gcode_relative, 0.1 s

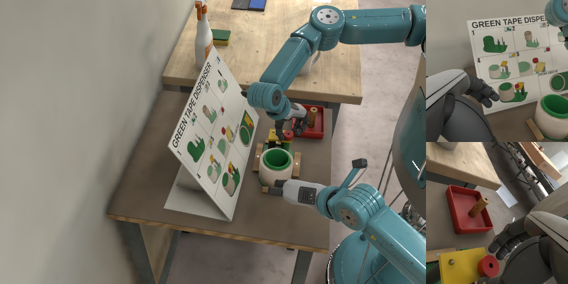R 456 -94 106, -1 1 -100, -88 -48 0, 37, tips 15 21 124, 24 73 125, 7 73 126. L 474 163 178, -12 -60 -79, -98 20 0, 84, tips 15 3 124, 21 -96 125, 4 -96 125. Base. Camera 653 776 989, 2 -69 -72, -100 0 -3

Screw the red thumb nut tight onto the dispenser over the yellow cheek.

T1 G91 G1 X0.1 Y0.0 Z0.3 A0.2 B0.1 C0.7 S36.8
T2 G91 G1 X0.0 Y0.0 Z0.0 A0.0 B0.0 C0.0 S84.7
